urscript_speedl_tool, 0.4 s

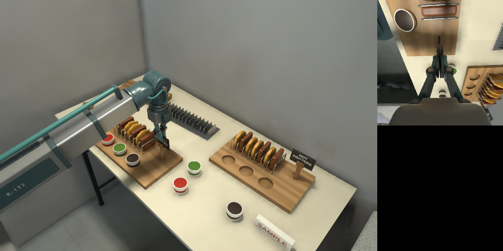R -102 710 772, 0 100 0, 69 0 73, 3. Base. Camera 1636, 0 65 76, 100 0 0

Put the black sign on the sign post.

speedl(in_tool([0.000, 0.000, 0.000, 0.00, 0.00, 0.00]), a=5)
rq_move(199)
set_base([0.000, 0.000, 0.000])
